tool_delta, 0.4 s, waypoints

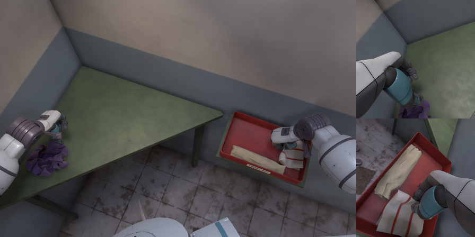R 454 1233 450, 39 92 -5, -84 37 39, 0, tips 22 51 151, 30 72 154, 6 71 153. L -476 1142 476, 4 99 -10, 5 -10 -99, 46, tips 21 -25 153, 30 -91 155, 6 -91 154. Base. Camera 1286, 0 90 43, 100 0 0

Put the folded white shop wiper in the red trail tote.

R501532500503499500499t502518493i499484494m500494497 L500500501500500500499t500500499i500500500m500500500 B500500500
